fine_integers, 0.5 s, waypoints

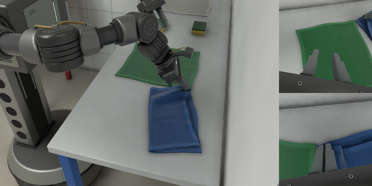R 726 -112 879, 55 21 -81, 25 -96 -9, 2. L 585 144 968, 61 -28 -74, -45 -89 -3, 30. Camera 773 -848 1446, -21 74 -64, 96 28 0
72648,-11154,87923,-28283,-3206,-8912,239,58518,14351,96798,27287,-6684,10561,2970

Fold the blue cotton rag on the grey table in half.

72862,-10941,85452,-28277,-3198,-8917,1639,58604,14328,96803,27287,-6687,10559,2970
